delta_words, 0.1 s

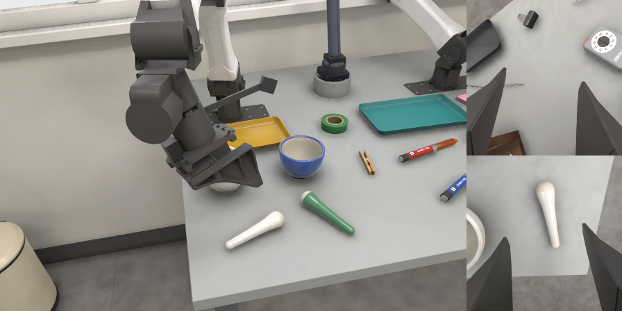R -4 375 448, 33 93 -13, 46 -28 -84, 75. L 597 362 689, 11 65 -75, -78 53 35, 75. Camera 1289, -4 60 80, 100 6 0

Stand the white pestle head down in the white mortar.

R right 11 down 6 near 14 tipaway 2 ccw 4 tipleft 4
